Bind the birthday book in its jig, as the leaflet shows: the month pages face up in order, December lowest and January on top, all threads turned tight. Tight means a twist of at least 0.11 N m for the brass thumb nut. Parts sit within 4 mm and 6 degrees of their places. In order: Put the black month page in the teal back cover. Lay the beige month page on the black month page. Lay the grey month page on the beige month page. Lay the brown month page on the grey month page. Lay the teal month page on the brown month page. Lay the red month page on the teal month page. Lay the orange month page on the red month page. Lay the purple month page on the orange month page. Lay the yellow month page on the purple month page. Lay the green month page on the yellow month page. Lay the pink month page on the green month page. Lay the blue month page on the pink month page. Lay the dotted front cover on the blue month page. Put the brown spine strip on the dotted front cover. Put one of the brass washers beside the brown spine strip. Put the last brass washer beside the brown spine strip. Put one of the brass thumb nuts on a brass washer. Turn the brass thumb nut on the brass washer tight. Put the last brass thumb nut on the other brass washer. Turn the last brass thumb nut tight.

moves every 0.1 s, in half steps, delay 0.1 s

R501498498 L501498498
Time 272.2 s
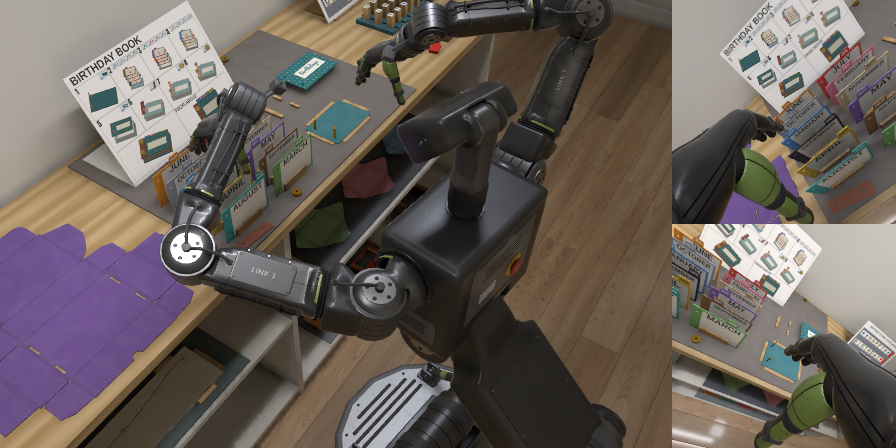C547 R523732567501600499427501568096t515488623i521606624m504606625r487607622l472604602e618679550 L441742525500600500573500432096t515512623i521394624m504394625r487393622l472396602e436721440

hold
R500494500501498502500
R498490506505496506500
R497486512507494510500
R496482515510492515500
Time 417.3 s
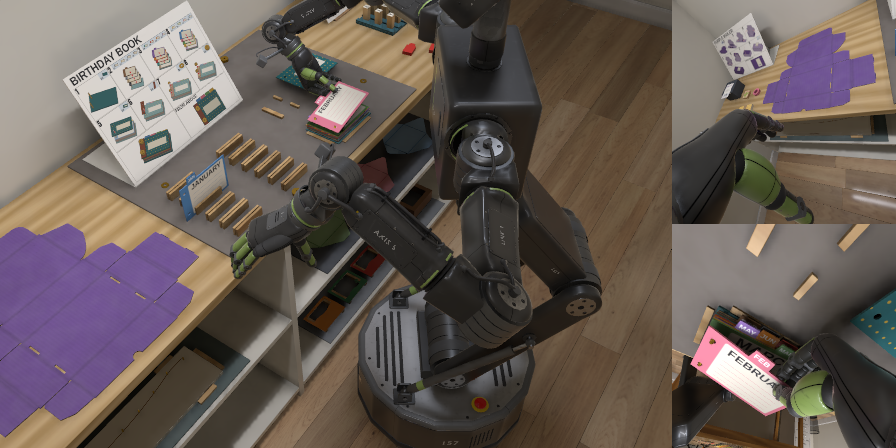C547 R497782637582513445499597523000t515542623i521553625m503553625r487553622l472550609e523714655 L472726439500600500600500497096t515512623i521394624m504394625r487393622l472396602e554709400

R502498501
hold
R502498501501500498500
R500498500
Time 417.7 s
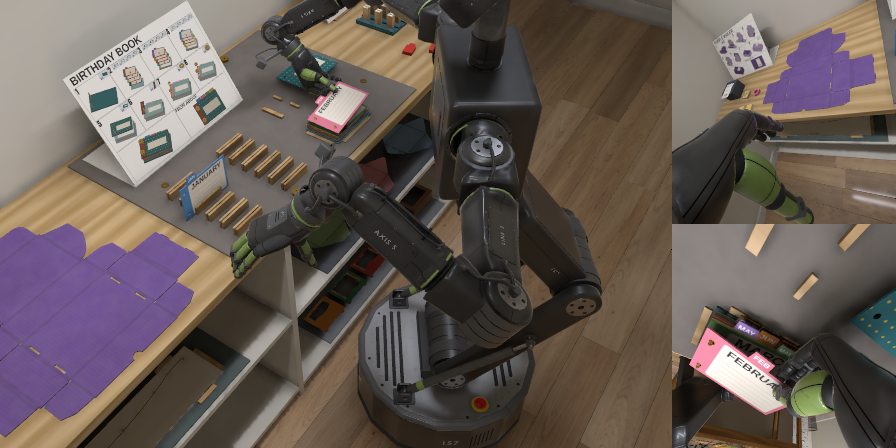C547 R496782637582513445500597523000t515542623i521553625m503553625r487553622l472550609e523714655 L472725439500600500600500497096t515512623i521394624m504394625r487393622l472396602e554709400

R500500500499498498500
R500500500501498498500
R500498500505498497500
R500496500507500496500
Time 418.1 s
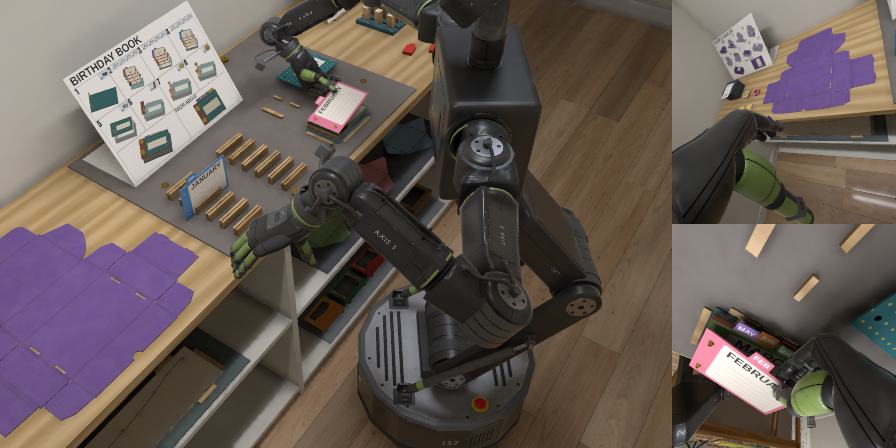C547 R496782637583512446501597524000t515542623i521553625m503553625r487553622l472550609e521714654 L472726439500600500600500497096t515512623i521394624m504394625r487393622l472396602e554709400

R501496498506500493500
R501498498506500493500
R501498498507500496500
hold
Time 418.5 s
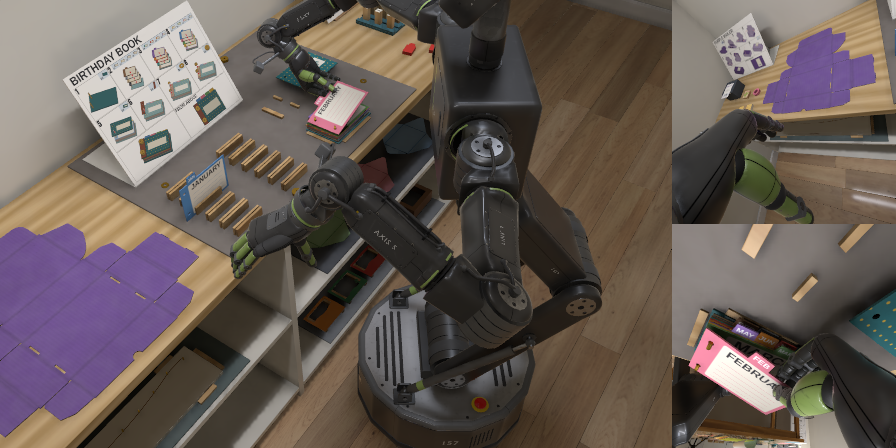C547 R496782637584512446505596529000t515542623i521553625m503553625r487553622l472550609e520714653 L472726439500600500600500497096t515512623i521394624m504394625r487393622l472396602e554709400

hold
hold
R502498501509500496500t501515494i499490496m501495498r500499500
R502496501521500493500t499500500i500499500m500499500r500499500
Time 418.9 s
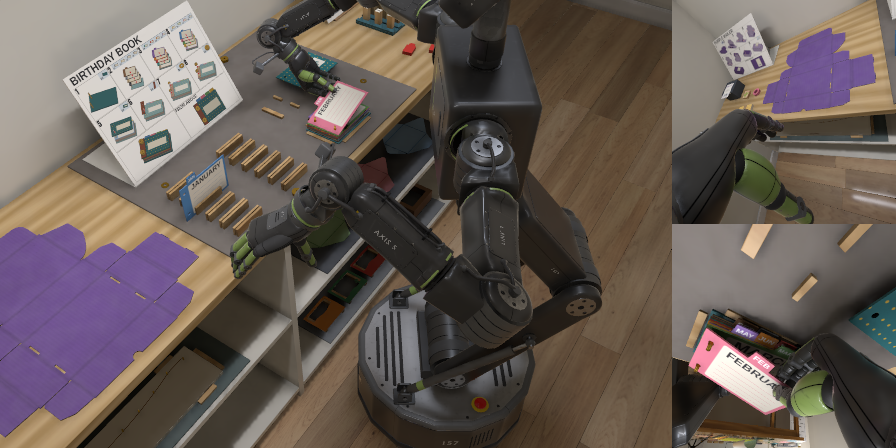C547 R496782637584513447506594532000t515542623i521553625m503553625r487553622l472550609e519714653 L472725439500600500600500497096t515512623i521394624m504394625r487393622l472396602e554709400

R502494501523500500500t500498500i500502500m500502500r500502500l500502500e501478502
R504492501520500510500t500497500i500505500m500504499r500504500l500505500
R512492510514500515500t500494500i500509500m500508499r500506499l500513500
R519494520513500514500t500492500m500508500r500506499l500511500
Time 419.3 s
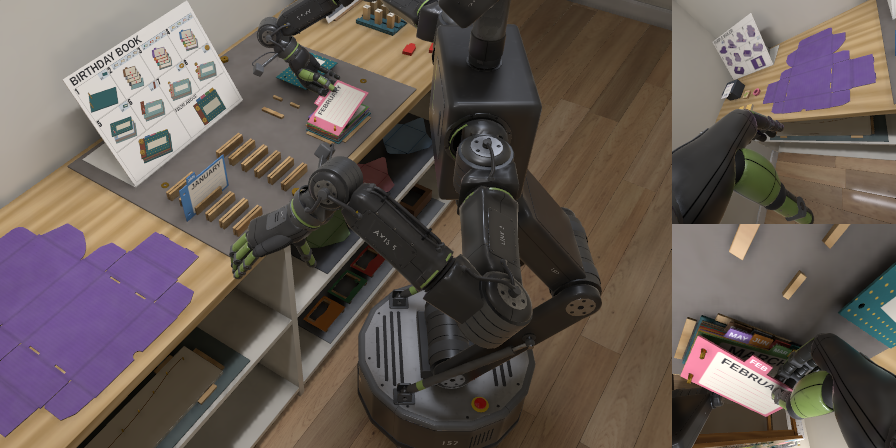C547 R497781638583524449502589546004t515537624i521557625m504557625r487558622l472556609e523709655 L472726439500600500600500497096t515512623i521394624m504394625r487393622l472396602e554709400

R524496524511500514500t500494500m500505500r500506499
R524496526507500510500i500501500r500503500l500504500e543502525
R527498531504500507500m501500500
R527496535505500506500
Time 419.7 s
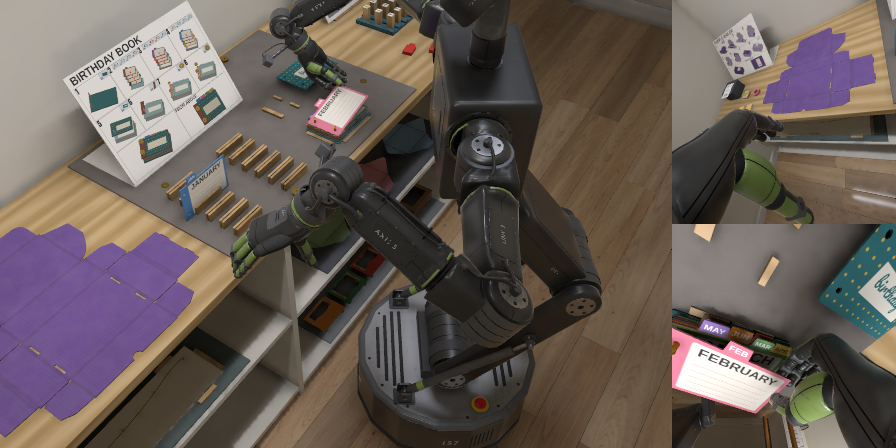C547 R501781644580534451495586551015t515532624i521562625m504562625r487563621l472564609e532708660 L472725439500600500600500497096t515512623i521394624m504394625r487393622l472396602e554708400

R526486533505500510500
R519472526509498519500
R505456512515496534500
R488444492519494543500
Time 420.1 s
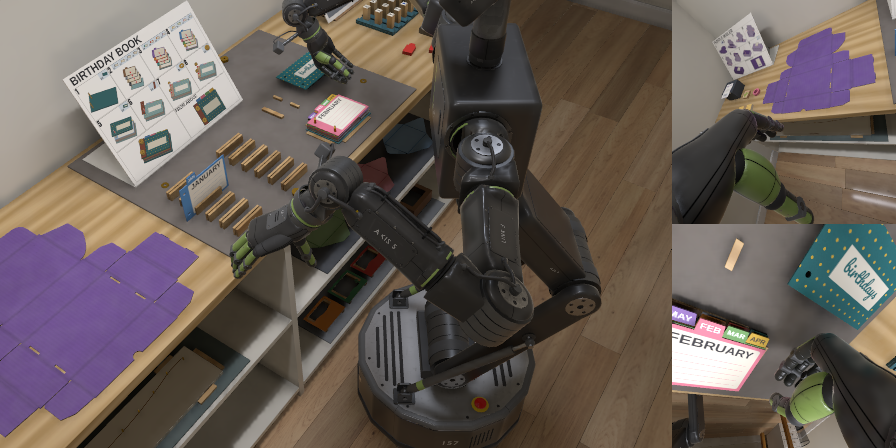C547 R504777649575549455481580557015t515531624i521562625m504562625r487563622l472565609e545707665 L472726440500600500600500497096t515512623i521394624m504394625r487393622l472396602e554708400

R464440460519492543500
R443442431518492539500
R429446415517490536500
R423450407517490534500
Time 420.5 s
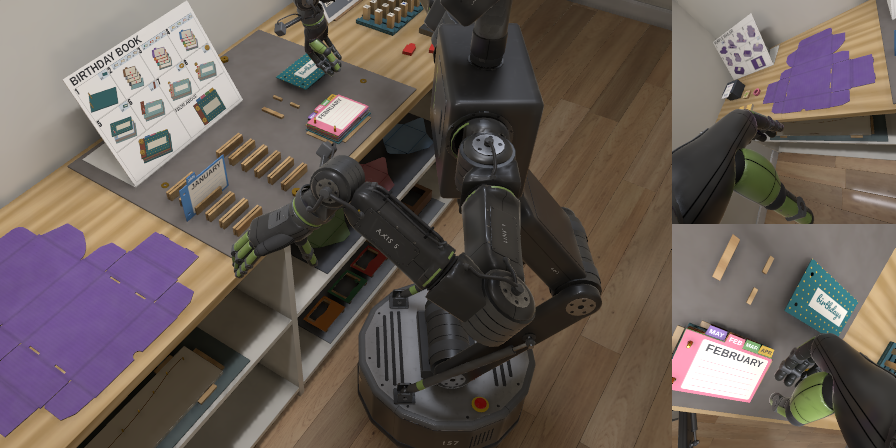C547 R493765637558575468455562564015t515531624i521562625m504562625r487563622l472565609e547704666 L472725439500600500600500497096t515512623i521394624m504394625r487393622l472396602e554708400

R424450405515490534500e433456472
R425452405513490533500
R425456405513490533500
R424466403514490531500
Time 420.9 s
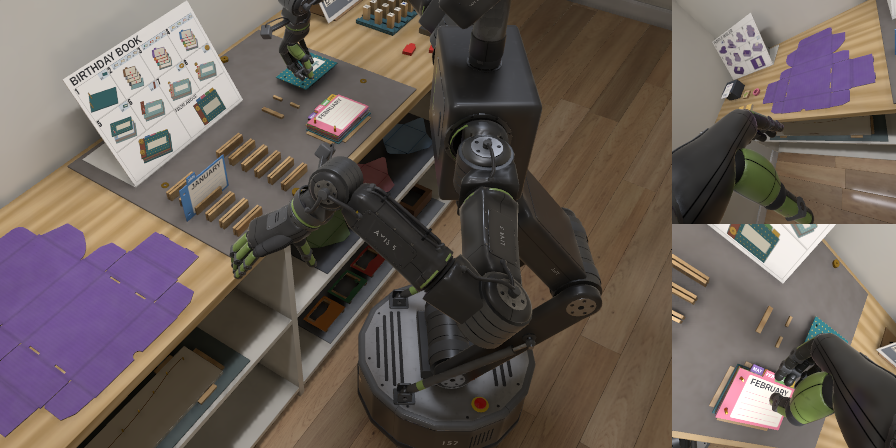C547 R475756617539590482437540566015t515531624i521562625m504562625r487563622l472565609e531695658 L472725439500600500600500497096t515512623i521394624m504394625r487393622l472396602e554709400

R423478400513492529500
R423490399511492526500
R423498399510492524500e415474419
R425504399508494521500
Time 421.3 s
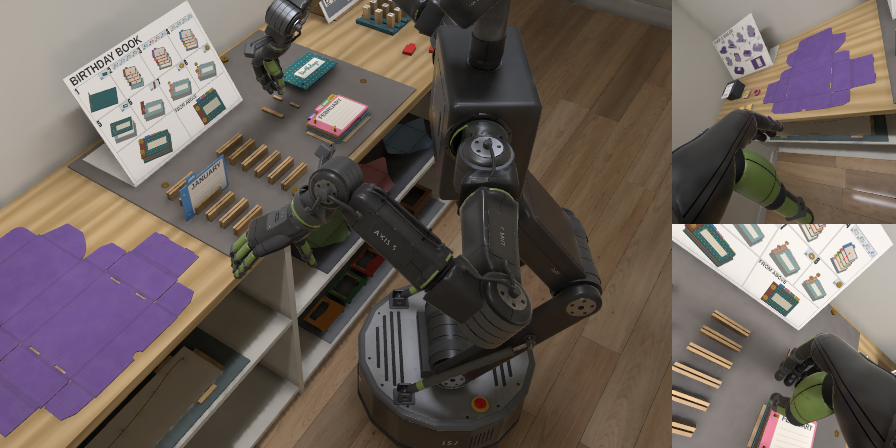C547 R457754595521597493427521565015t515531624i521562625m504562625r487563622l472565609e512688643 L471726439500600500600500497096t515512623i521394624m504394625r487393622l472396602e554709400

R425506399508494523500
R425508399510494524500
R425508401510494522500
R424512403508494521500
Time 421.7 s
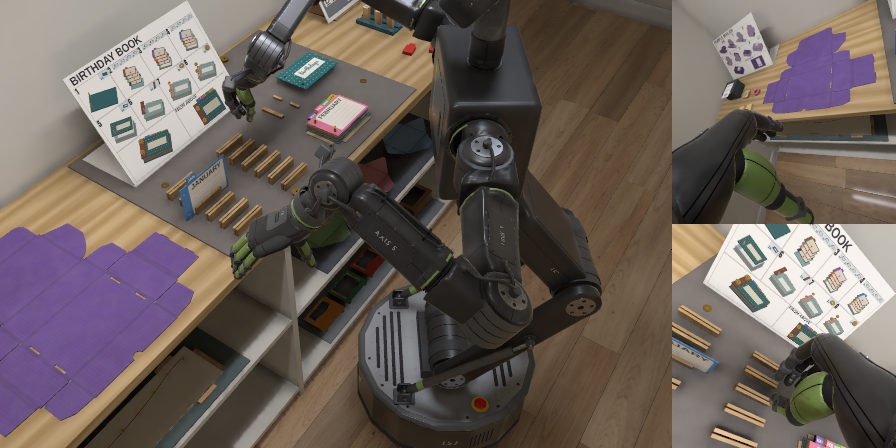C547 R440756573506600501422504562015t515531624i521562625m504562625r487563622l472565609e497688620 L472726439500600500600500497096t515512623i521394624m504394625r487393622l472396602e554709400

R427530408508492523500
R436546419508494521500
R463534454506496514500
R489512488
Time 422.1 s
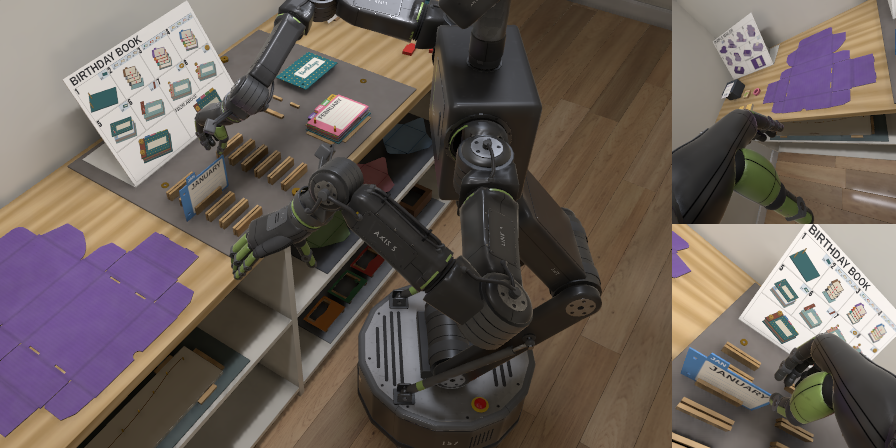C547 R426763555492600506419490558015t515531624i521562625m504562625r487563622l472565609e489695601 L471726439500600500600500497096t515512623i521394624m504394625r487393622l472396602e554709400

hold
hold
hold
hold
